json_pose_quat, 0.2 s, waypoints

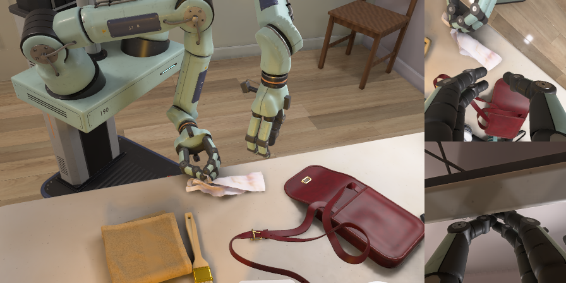R 549 -178 32, 76 -65 2, 63 74 23, 0, tips 0 -9 177, 15 6 179, -15 4 178. L 673 -87 130, 5 -5 -100, 1 100 -5, 30, tips 0 27 177, 15 -26 178, -15 -25 178. Camera 959 -828 790, -40 65 -64, 84 54 4
{"right": {"position": [0.549, -0.178, 0.032], "rotation": [0.693, 0.317, 0.625, -0.171], "gripper": 0.000, "thumb": [0.000, -0.009, 0.177], "index": [0.015, 0.006, 0.179], "middle": [-0.015, 0.004, 0.178]}, "left": {"position": [0.673, -0.087, 0.130], "rotation": [0.026, 0.005, 0.999, -0.023], "gripper": 0.030, "thumb": [0.000, 0.027, 0.177], "index": [0.015, -0.026, 0.178], "middle": [-0.015, -0.025, 0.178]}}

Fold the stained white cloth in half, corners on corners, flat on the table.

{"right": {"position": [0.545, -0.175, 0.029], "rotation": [0.689, 0.319, 0.629, -0.169], "thumb": [0.000, 0.014, 0.165], "index": [0.015, -0.013, 0.170], "middle": [-0.015, -0.014, 0.170]}, "left": {"position": [0.672, -0.087, 0.130]}}
